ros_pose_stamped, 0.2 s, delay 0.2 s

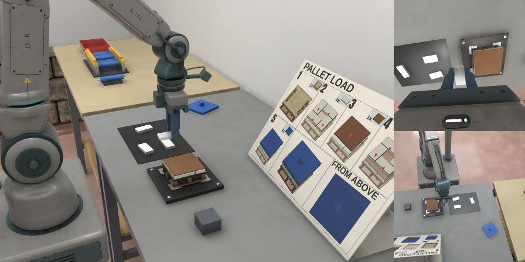R 398 54 100, 0 0 -100, -6 -100 0, 25. Base. Camera 88 -769 552, 37 81 -46, 91 -42 0
pose: {position: {x: 0.3980, y: 0.0539, z: 0.1002}, orientation: {x: -1.000, y: 0.030, z: 0.000, w: 0.002}}
gripper: {position: 0.0248}
base: {forward: 0.0000, left: 0.0000, turn_left: 0.000}

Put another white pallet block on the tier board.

pose: {position: {x: 0.3912, y: -0.0038, z: 0.0846}, orientation: {x: -1.000, y: 0.011, z: 0.002, w: -0.001}}
gripper: {position: 0.0150}
base: {forward: 0.0001, left: 0.0000, turn_left: 0.000}
